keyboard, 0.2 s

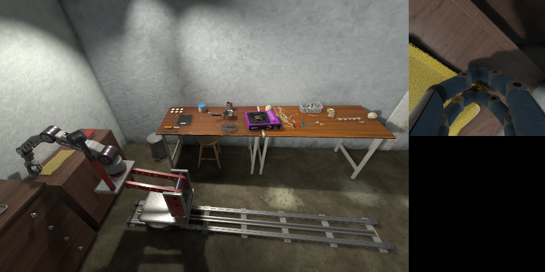R -1615 1131 1022, -11 98 -19, -83 -20 -52, 0, tips 19 -2 147, 18 6 149, -18 5 147, -18 -10 148. Base. Camera 1213, -5 63 78, 100 8 0

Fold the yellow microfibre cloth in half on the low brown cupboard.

> r10 thumb 0 -32 17 index 0 33 24 middle 0 32 22 ring 0 -32 23
